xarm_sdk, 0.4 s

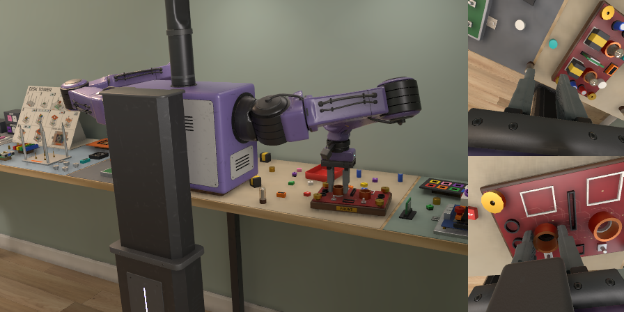R 422 -272 52, 0 -1 -100, 15 -99 1, 34. L 385 289 182, 0 0 -100, 32 -95 0, 32. Base. Camera -993 -823 600, 80 53 -28, 53 -84 -5
right.set_servo_cartesian([421.8, -272.0, 51.9, 179.6, 0.2, 8.7])
right.set_gripper_position(305)
left.set_servo_cartesian([384.8, 289.1, 182.5, -179.9, 0.0, 18.9])
left.set_gripper_position(290)
base.move(0.0, 0.0, 0.0)

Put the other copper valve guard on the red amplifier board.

right.set_servo_cartesian([421.3, -271.8, 40.8, 179.6, 0.2, 8.7])
right.set_gripper_position(214)
left.set_servo_cartesian([384.8, 289.3, 182.4, -179.9, 0.0, 18.9])
